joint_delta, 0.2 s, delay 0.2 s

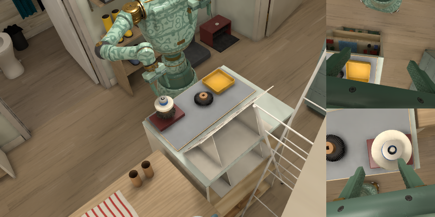R joints 86 62 -67 96 111 -103 -125, 550 -365 1089, 35 6 -94, 17 -99 0, 64. L joints 132 23 -93 119 -87 102 -118, 309 48 1187, 0 0 -100, 0 100 0, 110. Torso joints 354. Base. Camera 1481 -746 2113, -61 24 -76, 52 84 -15

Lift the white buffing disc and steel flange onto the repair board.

R419551542520385676401500 L500500499499499500498500 B500500500
